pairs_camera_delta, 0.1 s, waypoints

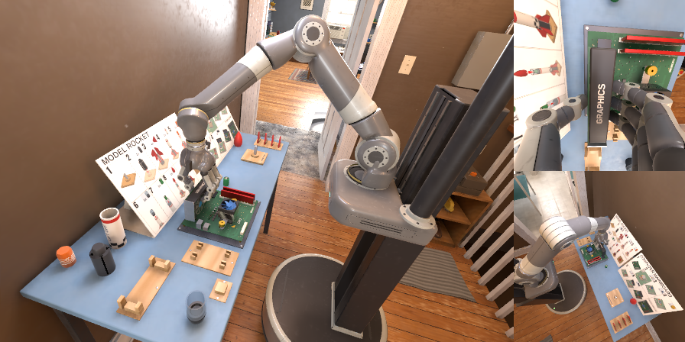R -202 69 880, -6 83 55, 97 19 -18, 35, tips 0 -31 176, 30 27 178, 0 27 178, -30 27 178. Base. Camera 672, 11 -83 -55

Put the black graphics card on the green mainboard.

position x=+0 y=+0 z=+0 rotation rx=-0.1 ry=-0.5 rz=+0.6 grip=+8 thumb thumb_x=+0 thumb_y=-4 thumb_z=+0 index index_x=+0 index_y=+6 index_z=+0 middle middle_x=+0 middle_y=+6 middle_z=+0 ring ring_x=+0 ring_y=+6 ring_z=+0 | base forward=+0 left=+0 turn_left=+0.1
